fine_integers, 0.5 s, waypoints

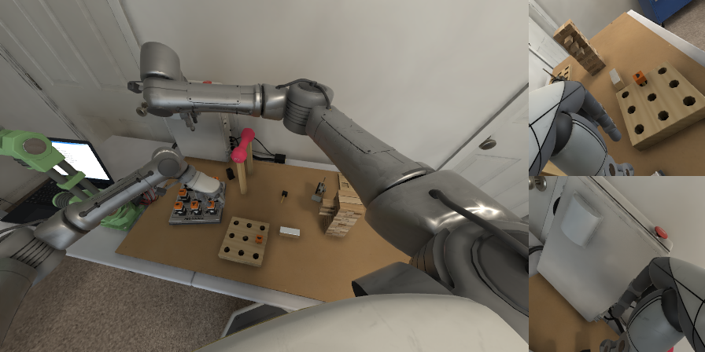R 734 43 364, 0 0 -100, 96 -29 0, 17, tips 15 27 134, 17 74 135, 7 47 80, -11 44 71. L 533 43 134, 1 -1 -100, 42 91 0, 17, tips 15 -27 134, 16 -75 135, 7 -47 80, -11 -44 71. Base. Head -18 48. Camera 132 -23 701, 63 -21 -75, -31 -95 0
73373,4328,36384,25194,18735,-62,1740,1470,2693,13384,1677,7416,13535,709,4690,7966,-1075,4360,7123,53291,4272,13443,6725,30601,-73,1709,1475,-2731,13404,1618,-7467,13522,686,-4654,7999,-1090,-4389,7080,0,0,0,-3138,8363

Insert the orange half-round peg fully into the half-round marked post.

73368,4291,36387,25199,18739,-56,1716,1501,2736,13389,1672,7317,13529,705,4707,7979,-1073,4349,7068,47359,-1154,12950,16071,27074,7,1754,1473,-2780,13412,1598,-7426,13517,678,-4673,8031,-1090,-4382,7041,1,-3,0,-3135,8361
